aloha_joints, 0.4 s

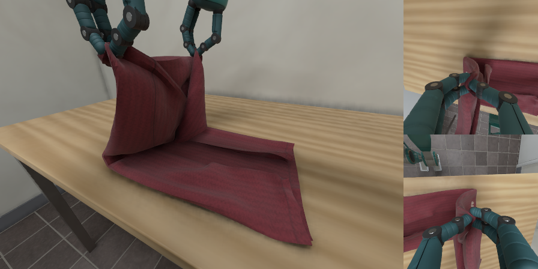R joints 115 6 -61 79 90 -87 8, 342 249 229, 0 27 -96, 1 96 27, 0, tips 0 -6 141, 12 6 144, -12 7 144. L joints 112 54 -81 74 -87 104 -47, 571 238 228, -2 26 -96, -1 -96 -26, 0, tips 0 5 141, 12 -8 145, -12 -6 144. Torso joints 449. Base. Head 26 29. Camera 187 40 217, 79 38 -48, 43 -90 0
[1.951, 0.941, -1.413, 1.299, -1.516, 1.806, -0.820, 0.00, 0.000, 0.005, 0.141, 0.012, -0.008, 0.145, -0.012, -0.006, 0.144, 2.006, 0.099, -1.064, 1.380, 1.567, -1.510, 0.141, 0.00, 0.000, -0.006, 0.141, 0.012, 0.006, 0.144, -0.012, 0.007, 0.144, 0.449, 0.000, 0.000, 0.000, 0.450, 0.498]

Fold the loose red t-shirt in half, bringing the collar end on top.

[1.935, 1.008, -1.413, 1.326, -1.532, 1.796, -0.863, 0.00, 0.000, -0.014, 0.130, 0.012, 0.011, 0.135, -0.012, 0.010, 0.135, 2.046, 0.008, -1.061, 1.238, 1.560, -1.498, 0.098, 0.00, 0.000, 0.012, 0.130, 0.012, -0.011, 0.135, -0.012, -0.010, 0.135, 0.449, 0.001, -0.028, 0.000, 0.450, 0.498]
